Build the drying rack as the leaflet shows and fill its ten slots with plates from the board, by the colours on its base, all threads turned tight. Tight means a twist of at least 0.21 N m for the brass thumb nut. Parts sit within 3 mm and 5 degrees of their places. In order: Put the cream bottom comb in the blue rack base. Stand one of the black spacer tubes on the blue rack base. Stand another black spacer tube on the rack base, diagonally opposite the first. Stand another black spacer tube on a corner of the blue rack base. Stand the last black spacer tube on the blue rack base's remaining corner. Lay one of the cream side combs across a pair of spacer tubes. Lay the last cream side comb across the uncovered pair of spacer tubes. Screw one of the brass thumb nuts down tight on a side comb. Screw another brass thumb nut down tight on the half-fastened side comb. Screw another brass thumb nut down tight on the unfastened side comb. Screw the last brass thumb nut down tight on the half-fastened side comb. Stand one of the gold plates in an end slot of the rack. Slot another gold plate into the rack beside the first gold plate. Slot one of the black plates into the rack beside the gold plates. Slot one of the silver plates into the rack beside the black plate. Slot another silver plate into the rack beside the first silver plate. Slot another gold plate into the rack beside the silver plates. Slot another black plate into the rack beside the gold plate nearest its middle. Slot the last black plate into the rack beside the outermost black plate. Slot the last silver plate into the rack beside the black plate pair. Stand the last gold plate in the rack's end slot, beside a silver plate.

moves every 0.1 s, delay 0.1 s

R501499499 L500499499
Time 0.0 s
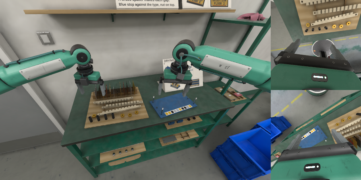C539 R547589350500600500401500510110e626548302 L443596358500600499600500490110e368554305 E506538

B502501504
B507505515
B513511529
R497500501 B519517544
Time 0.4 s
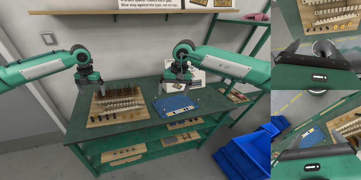C538 R547589351500600500401500510110e625548303 L442596358499600499600501490110e367554306 E506538

B524521556
B529525566
L499499498 B531528572
B533529576
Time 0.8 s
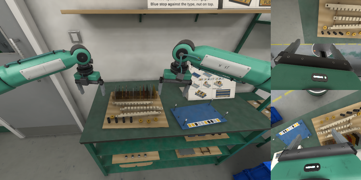C539 R547590351500600500401500510110e625548302 L442596358500600499600500490110e367554305 E506538

B532529575
B531528573
B528525566
B524521556
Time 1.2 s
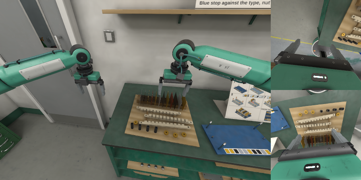C539 R547590350500600499401500510110e629548297 L443596357500600499600500490110e371554305 E506538

B519517544
B513511530
B507505515
hold
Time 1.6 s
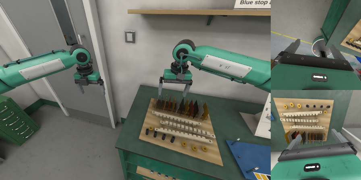C539 R548589350501600499401501510110e627548301 L443596357500600499600500490110e369553304 E506538

hold
hold
hold
L499500500 E499500
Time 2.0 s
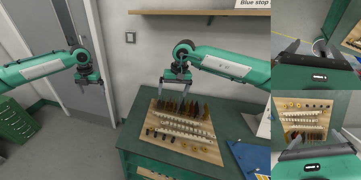C539 R547589350500600500401500510110e626548302 L442596358500600499600500490110e367554305 E506538

E486500
E458500
R502499498 E424501
E395501
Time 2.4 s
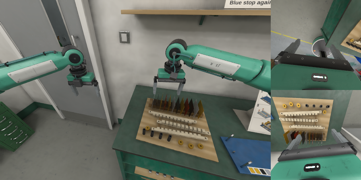C539 R531589355500600500400500497110e615548317 L426596349500600499600500503110e359554286 E499538

E383501
E390501
E417501
hold
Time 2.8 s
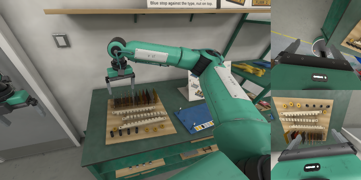C539 R471589355500600500411500453110e564548358 L380596303500600499588500547110e347553217 E473538

R501499499
hold
hold
hold
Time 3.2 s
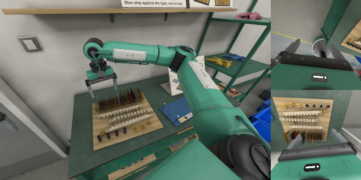C539 R462589352500600500415500447110e553548362 L375596293500600499584500554110e348553205 E468538

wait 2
R504499501500505500500
R508499502500510500500
R511504503500515500500
R513509504500518500500
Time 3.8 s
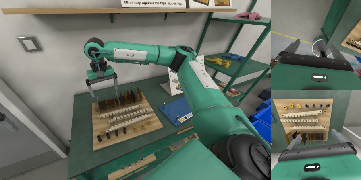C539 R463589353500600500411500455110e556548362 L375596293500600499584500554110e349553205 E468538

R513513504500519500500
R513513504500519500500
R513514504500519500500
R514515504500519500500
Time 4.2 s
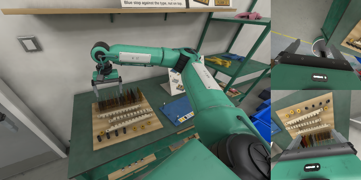C539 R468595355501600500402500481110e561551362 L375596293500600499584500554110e348553205 E468538

R514516504500519500500
R513515505500519500500
R513516505500520500500
R513516504500520500500e513506499
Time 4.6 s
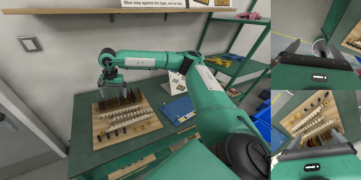C539 R473601357501600500400501505110e566553362 L375596293500600499584500554110e348553205 E468538

R513516504501519500500e513506499
R513516504501519500500e511504498
R513517504500519500500e513506498
R513516505500519501500e511510498
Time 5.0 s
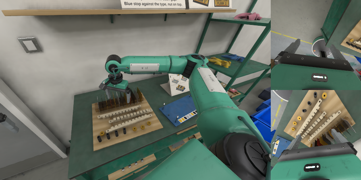C539 R478609359501600500407500536110e572556361 L374596293500600499584500554110e348554205 E468538

R513515505500519501500e512508498
R514518504500519500500
R513518504500519500500
R513518504500519500500
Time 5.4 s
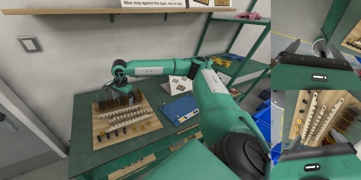C539 R484616361500600500420500560110e578559360 L374596293500600499584500554110e348554205 E468538

R513517504500519500500
R513518505500520500500
R513519504500519500500
R513520504500519500500
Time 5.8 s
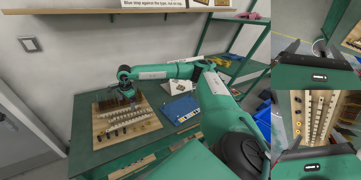C539 R488623363500600500438500578110e581562359 L374596293500600499584500554110e348554205 E468538

R513521504500519500500
R512523504500518500460
R508523503500512500460
R504521501500506500460
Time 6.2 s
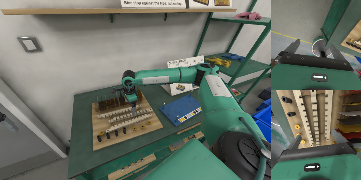C539 R493632365500600500461500592102e586566358 L374596293500600499584500554110e348554205 E468538

R502513500501503500460
R501505499501501500474
hold
hold
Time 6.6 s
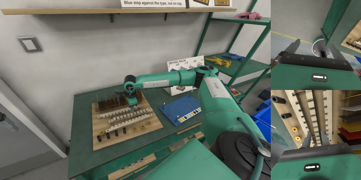C539 R494639366500600500467500594036e586569357 L374596293500600499584500554110e348554205 E468538

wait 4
R500498499 L501499499
hold
hold
R501499499
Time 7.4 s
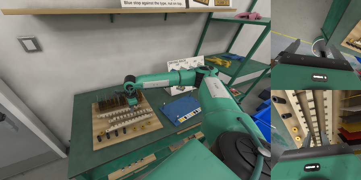C539 R494638365500600500466500594036e586569358 L375596293500600499584500554110e348554205 E468538

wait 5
R501509500
R502520500e496505501
R502527500
R501527501
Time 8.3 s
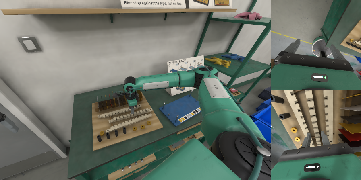C539 R495644366501600500466500594036e586570358 L375596293500600499584500554110e348553205 E468538

R501524500
R501517500
R501508499
hold
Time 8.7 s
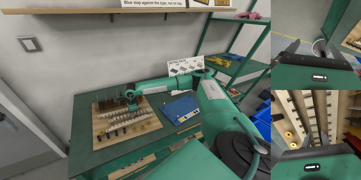C539 R495653366501600500466500594036e585574358 L375596293500600499584500554110e348553205 E468538

hold
R501499500500500500473
hold
hold
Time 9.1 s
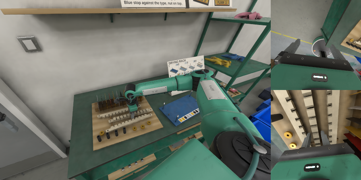C539 R495653366500600500466500594033e585574358 L375596293500600499584500554110e348553205 E468538

R500499499
hold
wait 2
R501487499
R503474500
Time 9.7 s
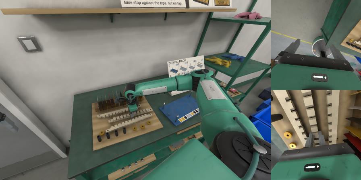C539 R495653366501600500466500594020e585574358 L375596293500600499584500554110e348553205 E468538

R510461501500499501500
R518456502
R530459505500499500500
R540467507500498499500e534484485
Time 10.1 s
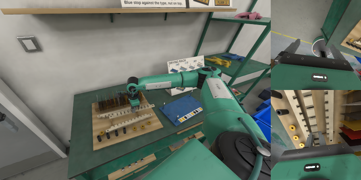C539 R500637367499600500466499594020e594567354 L375596293500600499584500554110e348553205 E468538

R547477509
R551485510500498500500
R552492509500497500500
R553496509500497500500
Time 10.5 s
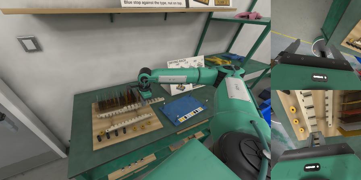C539 R519628371499600500463500593020e612564344 L375595293500600499584500554110e348553205 E468538

R552498510500497500500
R552498510
R552499510500498499500
R553499509500498499500
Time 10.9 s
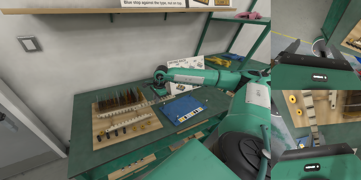C539 R541628376499600500459500591020e626564332 L374595293500600499584500554110e348553205 E468538

R553499509500497500500
R553499510500497500500
R552500510
R552502510500498499500
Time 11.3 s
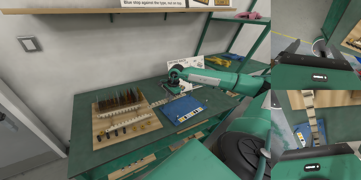C539 R563628381499600500455500589020e636563319 L374595293500600499584500554110e348553205 E468538

R551505509500497500500
R550508509
R546516508501498500500
R540523507
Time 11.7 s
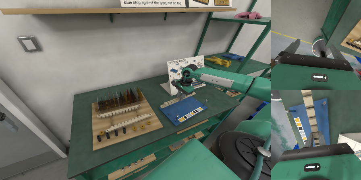C539 R584631385499600499453500588020e641562310 L374595293500600499584500554110e348553205 E468538

R526525505500499499500e501503497 Le500500502
R512522502
R503515500
R500508498
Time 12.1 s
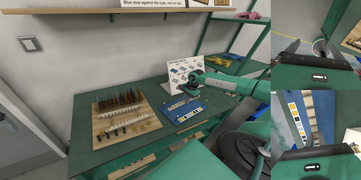C539 R594641387500600499451501587020e641563310 L374595293500600499584500554110e348553205 E468538

R499502498
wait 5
R499498499
hold
hold
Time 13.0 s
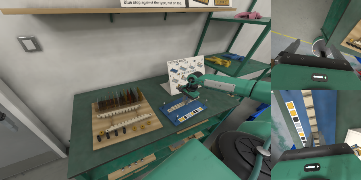C539 R594643387500600499451501587020e641563310 L374595293500600499584500554110e348553205 E468538

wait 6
R501503499
R502508499501500500500
R503510499
R502508499
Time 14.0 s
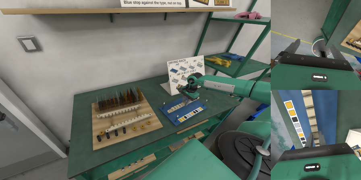C539 R594646387500600500451500587020e641563311 L374595293500600499584500554110e348553205 E468538

R501506499
R500505499
R500503499
R500502499
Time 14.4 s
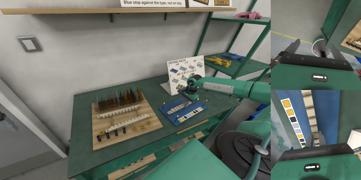C539 R595649387500600500451500587020e641563311 L374595293500600499584500554110e348553205 E468538

R500502499
R500504499
R500507499
R500510499
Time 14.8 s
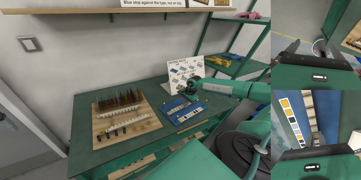C539 R595651387500600500451500587020e640563312 L374595293500600499584500554110e348553205 E468538

R500508499
R499504499
hold
R499500498500500500500
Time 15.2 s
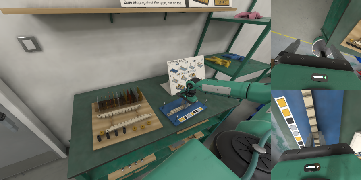C539 R595654387500600500451500587020e640563313 L374595293500600499584500554110e348553206 E468538

hold
hold
R500500499500500500514
hold
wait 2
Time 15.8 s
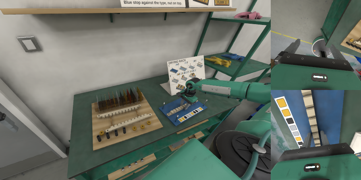C539 R595654387500600500451500587034e640563313 L374595293500600499584500554110e348553205 E468538

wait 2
R499487498
R496475497500501500500
R483471491500504500500
R468475483500508500503
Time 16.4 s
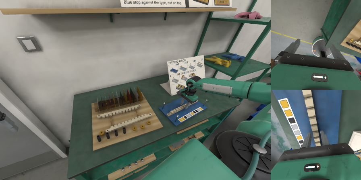C539 R594648387500600500452500588034e641563311 L374595293500600499584500554110e348553205 E468538

R457481478500510500500
R453486477500510500500
R451490477500511500500
R451492476500511500500
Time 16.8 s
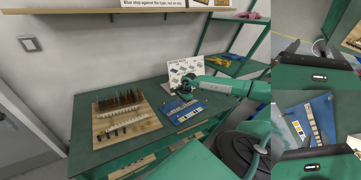C539 R576641378500600500465500594037e639563314 L374595293500600499584500554110e348553206 E468538

R451493476500511500500
R451493476499511500500
R452494476499511500500
R452494476500511501500e479501529
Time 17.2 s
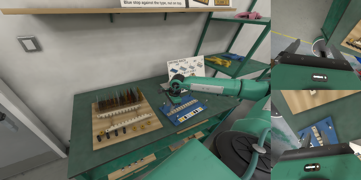C539 R558639370501600500479500598037e635564321 L374595293500600499584500554110e348553206 E468538

R452494476500511501500e476499531
R451493477500511501500e471499533
R452494477500511500500
R451493476500511500500
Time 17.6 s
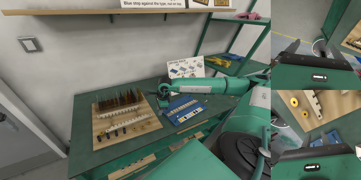C539 R538637360500600500495500600037e625565333 L374596293500600499584500554110e348554205 E468538

R452493476500511500500
R452494476500511500500
R451494477500511501500e454501531
R452495476500511501500e450500529
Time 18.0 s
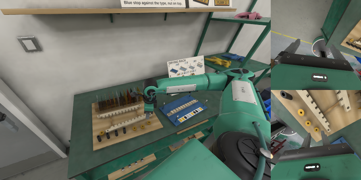C539 R517634351501600500510499599037e609566346 L374596293500600499584500554110e348553205 E468538

R451496476500511501500e447501527
R452499476500511500500e444505524
R453502478499511500500e445505520 Le500502501
R458509480500510500500e448507516
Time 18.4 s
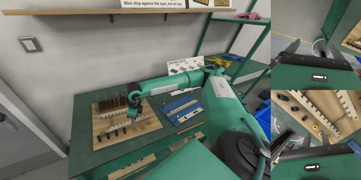C539 R497634341500600501526499597037e588567357 L375597293500600499584500554110e348554205 E468538

R473515487500507501500
R488517493
R499512498
R501504499
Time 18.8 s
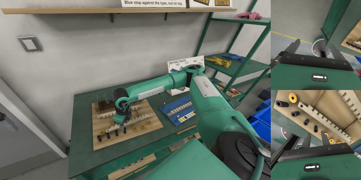C539 R485640335500600500536500593037e573570361 L375596293500600499584500554110e349554205 E468538

R501500500
hold
hold
hold
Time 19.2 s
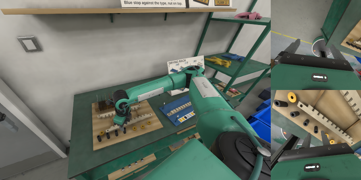C539 R485640335500600500536500593037e573570361 L375596293500600499584500554110e348554205 E468538

hold
R502500500
hold
hold
hold
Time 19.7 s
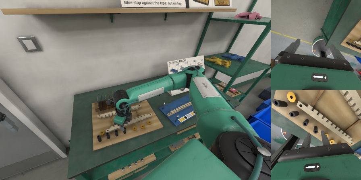C539 R485640335500600500536500593037e574570361 L375596293500600499584500554110e348554205 E468538

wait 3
R500506499
R500513499
R501518499
R501518499
R501516499
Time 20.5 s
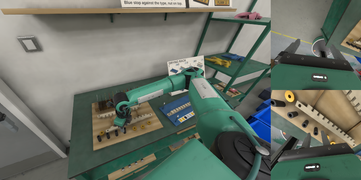C539 R485646335500600500536500593037e573574361 L375596293500600499584500554110e348554205 E468538

R500511499
R501505499
R501501499
hold
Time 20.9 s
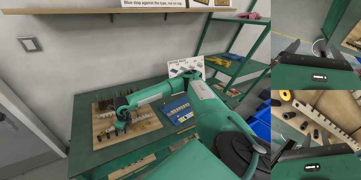C539 R485650335500600500536500593037e573576361 L375596293500600499584500554110e348554205 E468538

R501499500500500500471
hold
hold
hold
